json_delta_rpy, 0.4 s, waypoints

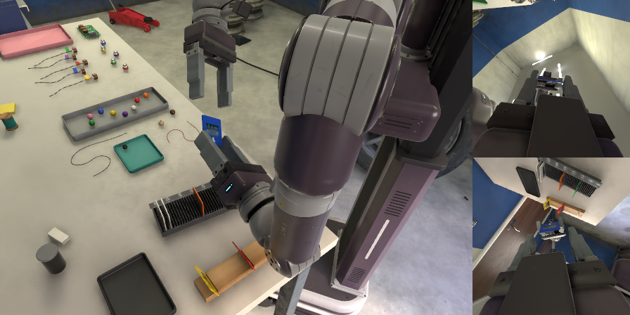R 289 297 230, -28 71 -65, -41 -70 -59, 66. L 256 365 181, 78 -61 16, 41 68 60, 50. Camera 85 765 559, 23 -69 -69, -94 -33 2

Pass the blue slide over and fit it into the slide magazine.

{"right": {"position": {"x": -15.0, "y": 33.8, "z": -20.1}, "rotation": {"roll": 0.2, "pitch": -1.5, "yaw": -0.7}}, "left": {"position": {"x": 0.1, "y": -0.1, "z": 0.0}, "grip": 0.46}}
